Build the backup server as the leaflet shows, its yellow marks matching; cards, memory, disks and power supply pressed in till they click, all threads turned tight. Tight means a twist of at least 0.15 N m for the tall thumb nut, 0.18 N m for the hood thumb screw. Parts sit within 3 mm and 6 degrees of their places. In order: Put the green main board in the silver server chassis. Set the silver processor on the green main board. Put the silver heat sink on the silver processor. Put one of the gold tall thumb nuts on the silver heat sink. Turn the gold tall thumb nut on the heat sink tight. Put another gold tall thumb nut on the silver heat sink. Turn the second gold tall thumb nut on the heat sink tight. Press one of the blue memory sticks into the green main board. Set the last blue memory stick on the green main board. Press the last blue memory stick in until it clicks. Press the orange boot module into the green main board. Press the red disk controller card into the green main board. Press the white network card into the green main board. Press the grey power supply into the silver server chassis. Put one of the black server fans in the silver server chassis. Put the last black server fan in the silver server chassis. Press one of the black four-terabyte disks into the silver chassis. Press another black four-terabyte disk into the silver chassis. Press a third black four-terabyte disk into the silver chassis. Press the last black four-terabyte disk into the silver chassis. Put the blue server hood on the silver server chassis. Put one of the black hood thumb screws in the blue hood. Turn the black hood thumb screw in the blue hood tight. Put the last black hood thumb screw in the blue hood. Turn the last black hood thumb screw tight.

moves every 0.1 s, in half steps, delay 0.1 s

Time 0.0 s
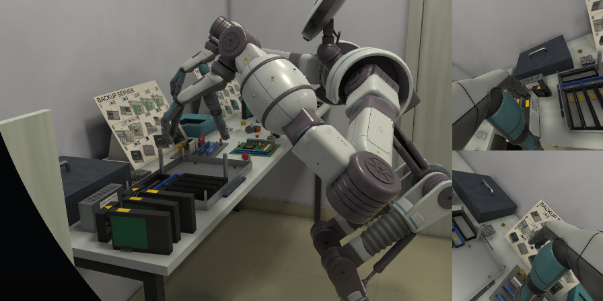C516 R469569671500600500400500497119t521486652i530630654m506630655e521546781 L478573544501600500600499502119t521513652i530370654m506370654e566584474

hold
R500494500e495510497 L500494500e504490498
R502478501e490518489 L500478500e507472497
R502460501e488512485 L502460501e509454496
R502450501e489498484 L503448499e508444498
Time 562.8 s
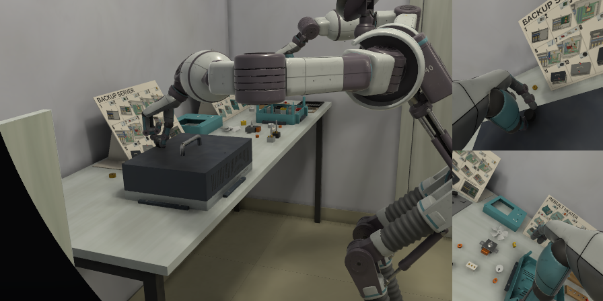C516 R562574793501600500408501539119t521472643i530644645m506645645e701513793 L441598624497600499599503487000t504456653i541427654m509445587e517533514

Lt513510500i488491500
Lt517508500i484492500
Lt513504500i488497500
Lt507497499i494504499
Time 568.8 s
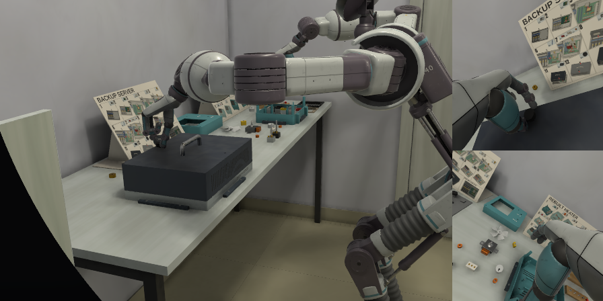C516 R562574793501600500408501539119t521472643i530644645m506645645e701513793 L441598624497600499599503487004t504459653i540424654m509445587e517533514

Lt514505500i487496500
Lt508498499i493502499
Lt504492499i498509499
Lt502489498i500512498
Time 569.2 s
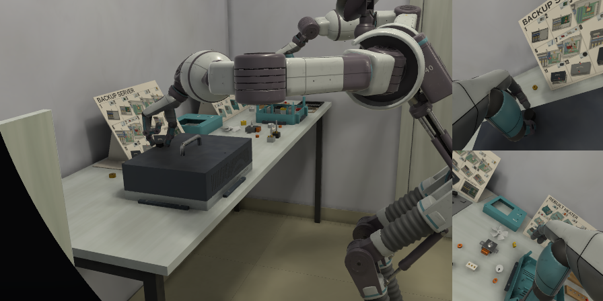C516 R562574793501600500408501539119t521472643i530644645m506645645e701513793 L441598624497600499599503487015t521466653i524417654m509445587e517533514

Lt499491499i501510499
Lt498491498i502509498
Lt497491498i504509498
Lt495490498i505510497
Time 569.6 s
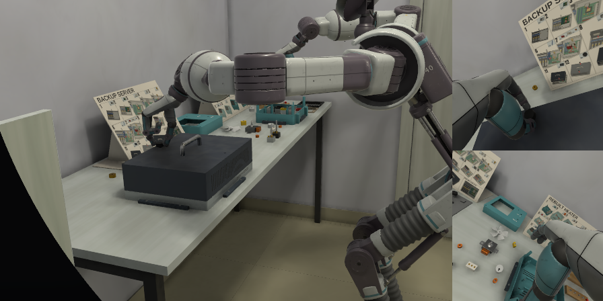C516 R562574793501600500408501539119t521472643i530644645m506645645e701513793 L441598624497600499599503487010t521463653i524421655m509445587e517533514

Lt494489498i506511497
Lt493487498i506512497
Lt494486498i506513497
Lt495486498i504513497
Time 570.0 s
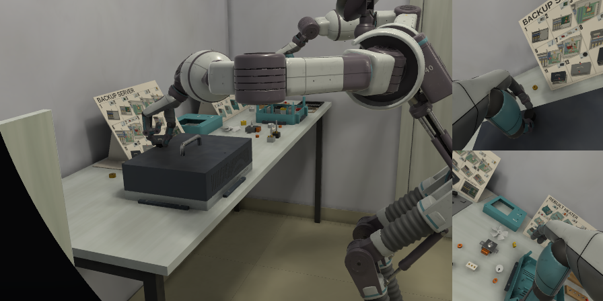C516 R562574793501600500408501539119t521472643i530644645m506645645e701513793 L441598624497600499599503487008t516461653i531422655m509445587e517533514

Li501512498
Lt500491499i500508498
Lt496495499i501503499
Lt493499499i504499499
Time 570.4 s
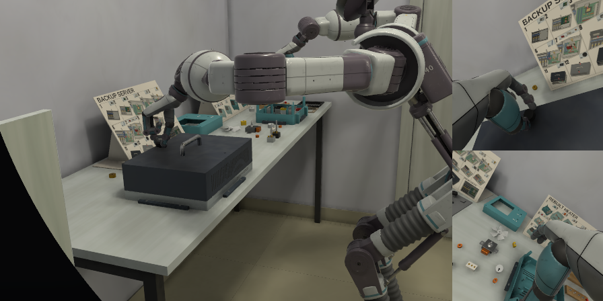C516 R562574793501600500408501539119t521472643i530644645m506645645e701513793 L441598624497600499599503487002t509458654i538427655m509445587e517533515

Lt494501499i503498500
Lt501506500i498494500
Lt509509500i490491500
Lt516509500i485491500
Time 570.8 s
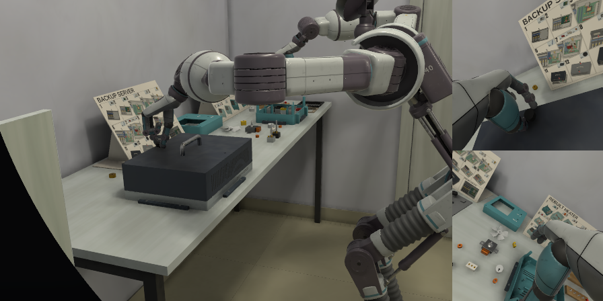C516 R562574793501600500408501539119t521472643i530644645m506645645e701513793 L441598623497600499599503487003t504458653i541425654m509445587e517533514

Lt501500500i499500500
Lt500500501i500500501m500500501
Lt506503500i493499500m500501505
Lm500501505
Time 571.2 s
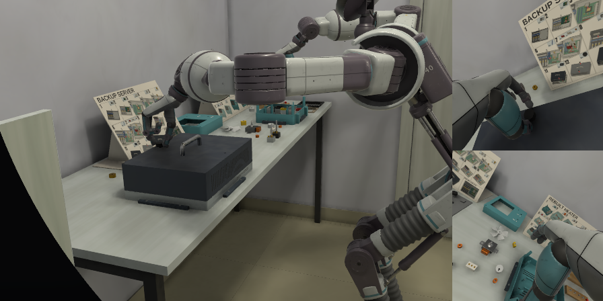C516 R562574793501600500408501539119t521472643i530644645m506645645e701513793 L441598624497600499599503487011t511464653i534419655m509445588e517533514

hold
Lt503494500i498501500
Lt501494500i500504500
L500498500i500504500
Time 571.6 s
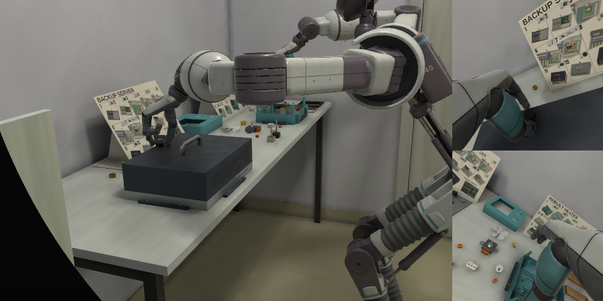C516 R562574793501600500408501539119t521472643i530644645m506645645e701513793 L441598624497600499599503487015t521467653i523417655m509446592e517533514

Lt500500499i500504500
Lt500494499i500504499
Lt501484496i502513496m500500497
Lt502475492i503522492m500501496
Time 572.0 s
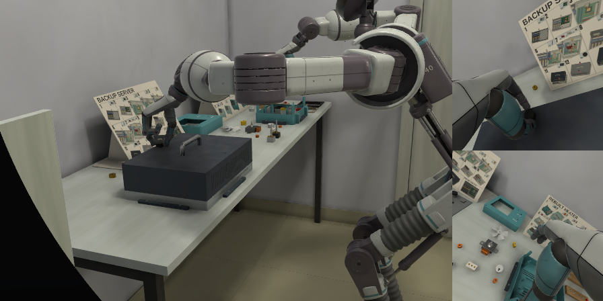C516 R562574793501600500408501539119t521472643i530644645m506645645e701513793 L441598624497600499599503487010t521463653i523420655m509446592e517533514

Lt503474491i504523492
Lt503474491i504523492m500500496
Lm500500496
L500498500500504500500m500500496
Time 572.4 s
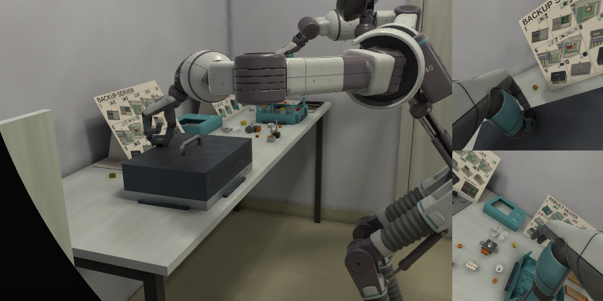C516 R562574793501600500408501539119t521472643i530644645m506645645e701513793 L441598623497600499599503487008t521461653i524421654m509446587e518533514

L498498499500518500500m500500496
L498498499500530500500e513498482
L498498499502536501500m500500496
L499498502502538501500
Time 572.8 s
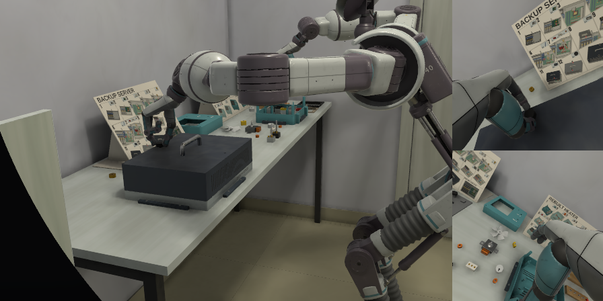C516 R562574793501600500408501539119t521472643i530644645m506645645e701513793 L441598623497600499596503473008t523461653i523421654m509446583e519533512

L500498500502538501500
L499498502500538500500t499475492m500499498
L500500500501538498500
Re500502500 L500500500501538498500e508496491
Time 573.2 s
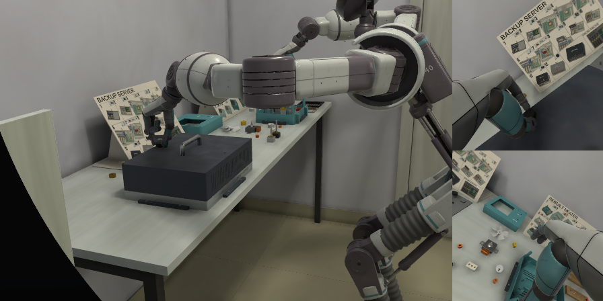C516 R562574793501600500408501539119t521472643i530644645m506645645e701513793 L441598623497600500585503448008t524461653i523421654m509445580e522534509

L500500500503538499500
L500498500500538500500
L502500501500538500500
L501500503500538500500t496477491i504525491m500499500
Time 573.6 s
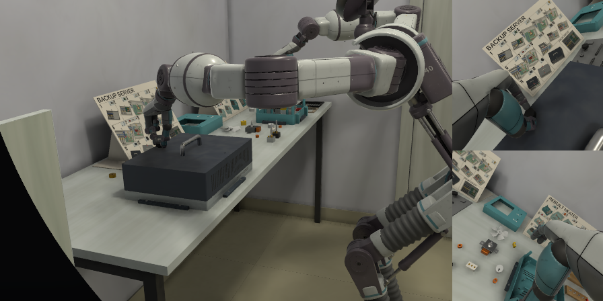C516 R562574793501600500408501539119t521472643i530644645m506645645e701513793 L441598623497600501569503427008t525460653i523420654m509445579e523534508

L501500503501538498500
L502498501501538498500
L502498501503538499500
L502498501500540500500e487502513
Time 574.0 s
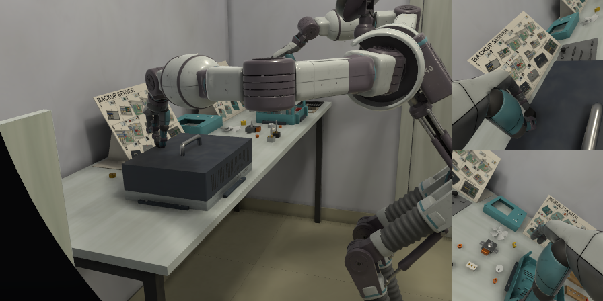C516 R562574793501600500408501539119t521472643i530644645m506645645e701513793 L441598623498600503547503412008t525460653i523420654m509444579e522535509

L502498501500540500500
L502498501500540500500
L502498501500538500500t494477492
L502498501498538499500
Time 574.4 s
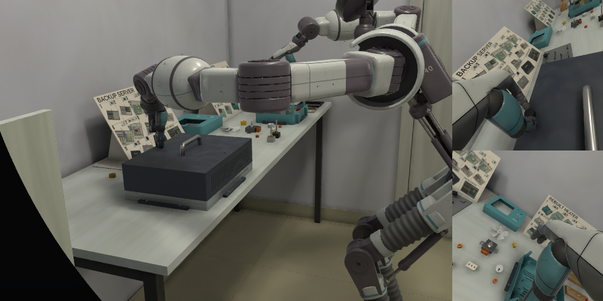C516 R562574793501600500408501539119t521472643i530644645m506645645e701513793 L441598624498600504522504403008t526460653i523420654m509444579e520537511

L502498501499540497500
L498498499500536500500e480498525
L497498501500522500500
Lt492477492i505526491
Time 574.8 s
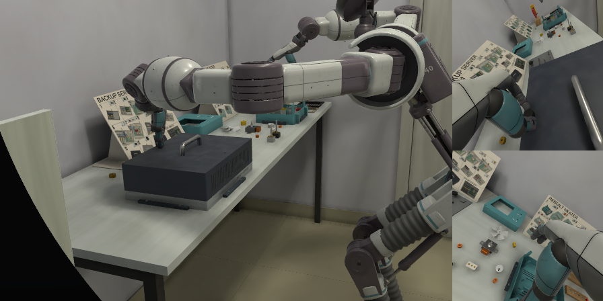C516 R562574793501600500408501539119t521472643i530644645m506645645e701513793 L441598624499600504497504400008t526460653i523420654m509444579e516538516

hold
hold
L497500498498514499500
L495500497498528499500
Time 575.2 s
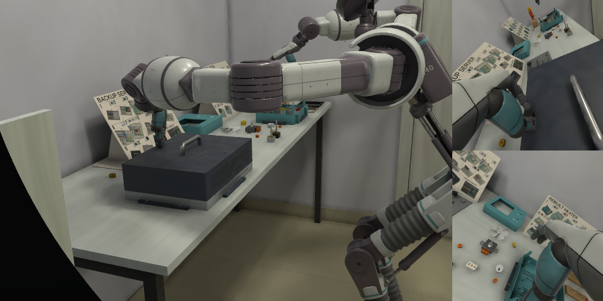C516 R562574793501600500408501539119t521472643i530644645m506645645e701513793 L441598624500600504495504400008t526461653i525421654m509444579e515537517

L494500499500534500500
L494500499499534502500t491477491i503524491
L493500500499534502500
L491498499497534501500
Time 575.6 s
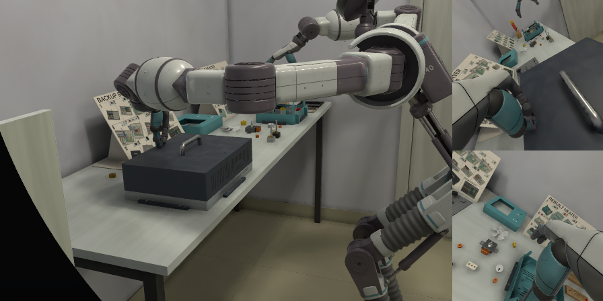C516 R562574793501600500408501539119t521472643i530644645m506645645e701513793 L442598624501600504472504404006t526460653i525422654m509444579e512539521

L490498501498534499500
L490498501498534499500t498477492i503522492e475492541
L489498503499534502500
L489498503499534502500
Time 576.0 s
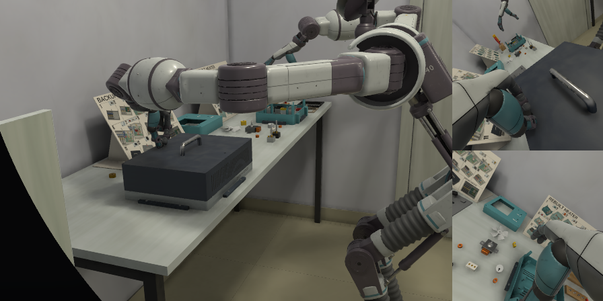C516 R562574793501600500408501539119t521472643i530644645m506645645e701513793 L442598623502600504450505414004t528458652i525422654m509444579e508540528

L492498502497522501500
hold
Lt491480492i503522492
hold
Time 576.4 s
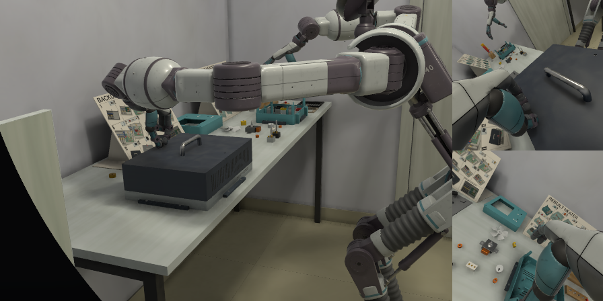C516 R562574793501600500408501539119t521472643i530644645m506645645e701513793 L442598624503600504439505421004t531457652i525422654m509444579e505540532

L499500502500500500500
hold
L497500501
hold
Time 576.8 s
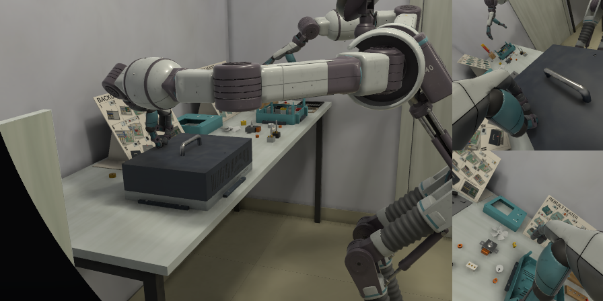C516 R562574793501600500408501539119t521472643i530644645m506645645e701513793 L442598623503600504439505421003t530457652i525423654m509444579e505540532

Lt495483495i502519494
L493498503t497493498i501508498
L491498504497500501500t501500500i500499500
L489498503t501500500
L491498504499498502500t499501500i500499500
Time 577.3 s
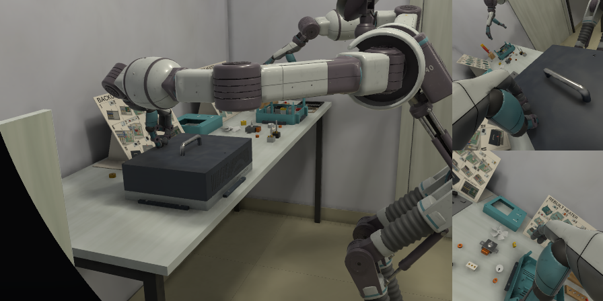C516 R562574793501600500408501539119t521472643i530644645m506645645e701513793 L442598623503600504439505421006t532458652i525421654m509444579e505540533

L494500501499488502500
L496500500499474502500t497502499i500499499
L498500499500466500500t496503499i499497499
L497500498500464500500t497503499i499497499
